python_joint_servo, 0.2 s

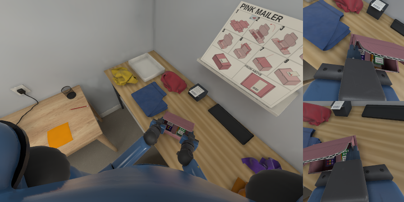R joints -28 -34 119 -52 -56 72, 376 -225 132, 76 -34 -55, -42 -91 -2, 2. L joints -42 -13 105 -25 -41 32, 455 -39 130, 77 -32 -56, -37 -93 2, 2. Torso joints 775. Base. Camera 98 7 888, 55 5 -83, 9 -100 0
right.servo_j([-0.480, -0.589, 2.083, -0.908, -0.977, 1.256])
right.gripper.move(0.002)
left.servo_j([-0.733, -0.221, 1.837, -0.438, -0.712, 0.562])
left.gripper.move(0.002)
torso.move(0.775)
base.move(0.000, 0.000, 0.000)

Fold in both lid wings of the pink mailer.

right.servo_j([-0.624, -0.596, 1.937, -1.193, -0.997, 1.604])
right.gripper.move(0.000)
left.servo_j([-0.759, -0.268, 1.735, -0.762, -0.485, 0.893])
left.gripper.move(0.001)
